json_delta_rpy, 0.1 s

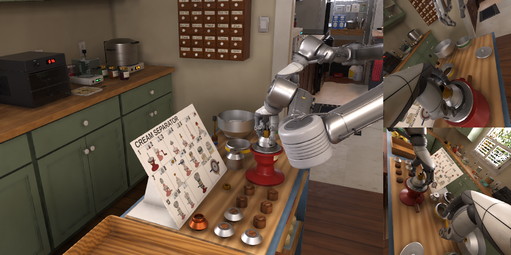R 522 -189 267, 0 0 -100, 76 65 0, 30, tips 15 28 134, 26 74 135, 7 74 136, -11 43 71. L 535 64 179, 0 2 -100, -65 76 1, 57, tips 13 -14 134, 26 -88 135, 7 -87 135, -11 -47 60. Base. Camera 267 1254 679, 41 -84 -35, -90 -43 -2

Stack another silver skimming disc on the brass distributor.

{"left": {"position": {"x": 0.2, "y": 0.8, "z": 15.9}, "grip": 0.67, "ring": {"ring_x": 0.0, "ring_y": 1.5, "ring_z": 3.5}}}
